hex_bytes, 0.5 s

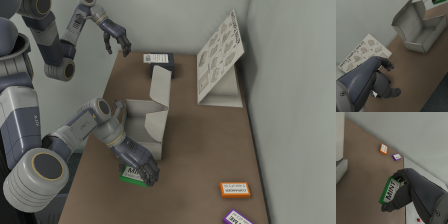R -56 786 697, 0 100 0, 96 0 -29, 86, tips 15 -4 125, 21 96 125, 4 98 125, -13 98 122, -28 93 107. L -182 729 1313, 16 98 -7, -89 17 43, 62, tips 15 -8 124, 24 -85 125, 6 -85 125, -9 -41 66, -21 -39 60. Base. Camera 895, 3 62 78, 100 -4 0

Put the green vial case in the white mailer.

A9F36C8028007FF67243380080080080080080080080080080080080080080080080080080080080080059A800800800800800800800800800800800800800800800800800800
